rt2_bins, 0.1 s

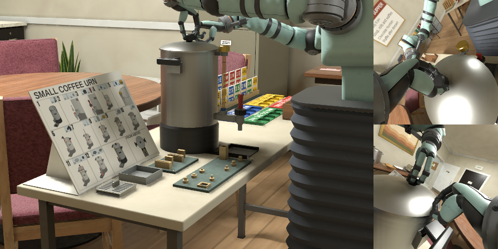R 557 -87 339, 21 58 -79, 79 38 49, 0, tips 14 35 89, 16 42 91, 6 38 53. L 548 -4 375, 0 0 -100, 49 87 0, 27, tips 20 -19 104, 20 -60 106, 3 -58 105. Base. Camera -330 1700 548, 45 -86 -24, -89 -46 0

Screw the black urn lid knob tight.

0 128 128 128 128 128 128 255 128 128 128 128 128 128 128 128 128 128 128 128 128 128 128 164 128 129 128 128 127 128 128 128 128 128 128 128
